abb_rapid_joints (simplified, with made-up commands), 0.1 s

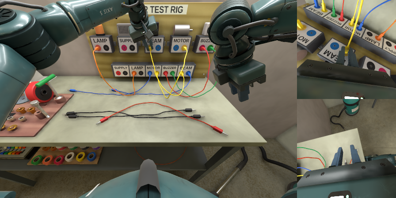R joints 144 39 -122 118 -68 110 -28, 353 -273 154, 0 -58 -82, -100 1 -1, 24. L joints 113 6 -93 49 -83 68 -129, 666 -6 212, 55 -28 -79, 0 94 -34, 11. Torso joints 257. Base. Head 0 40. Camera 111 1 335, 77 0 -64, 0 -100 0
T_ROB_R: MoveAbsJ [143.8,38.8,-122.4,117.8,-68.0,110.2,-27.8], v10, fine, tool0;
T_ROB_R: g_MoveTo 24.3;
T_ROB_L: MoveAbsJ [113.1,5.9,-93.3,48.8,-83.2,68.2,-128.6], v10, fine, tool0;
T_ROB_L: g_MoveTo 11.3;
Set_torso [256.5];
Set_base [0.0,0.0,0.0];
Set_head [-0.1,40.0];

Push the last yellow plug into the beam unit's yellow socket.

T_ROB_R: MoveAbsJ [143.3,38.8,-122.7,117.3,-68.4,110.0,-28.3], v20, fine, tool0;
T_ROB_L: MoveAbsJ [112.0,5.1,-93.8,47.0,-84.8,65.0,-129.0], v80, fine, tool0;
T_ROB_L: g_MoveTo 0.1;
Set_base [-0.2,0.0,0.0];
Set_head [-0.2,39.9];
